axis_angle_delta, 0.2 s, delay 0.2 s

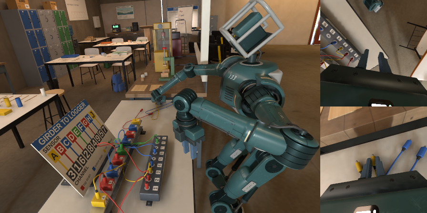R 546 -502 15, -4 -77 -63, -100 4 1, 12. L 322 406 225, -8 -6 -100, -64 77 0, 29. Base. Camera 333 968 672, 14 -90 -42, -99 -12 -6

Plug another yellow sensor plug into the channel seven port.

right position: -0.1 0.5 3.6; rotation: 0.46 0.79 -0.42 0.4; gripper: 0.0
left position: 0.0 0.0 0.0
base: 0.0 0.0 0.0
